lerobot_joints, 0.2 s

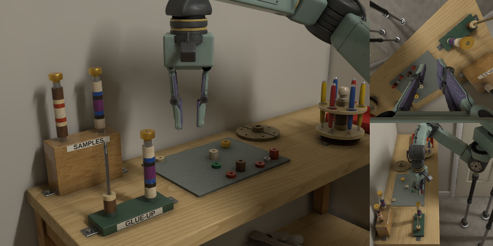R joints 53 113 -69 108 119 -101 127, 640 55 156, 1 0 -100, 91 43 1, 25. Torso joints 602. Camera 314 702 374, 44 -85 -30, -89 -45 -2
{"j1.pos": 53.2, "j2.pos": 113.4, "j3.pos": -68.6, "j4.pos": 107.9, "j5.pos": 119.0, "j6.pos": -100.9, "j7.pos": 127.0, "grip.pos": 21, "t1.pos": 601.7}

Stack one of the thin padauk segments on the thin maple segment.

{"j1.pos": 60.5, "j2.pos": 109.6, "j3.pos": -68.6, "j4.pos": 115.0, "j5.pos": 117.1, "j6.pos": -99.7, "j7.pos": 125.5, "grip.pos": 21, "t1.pos": 601.7}
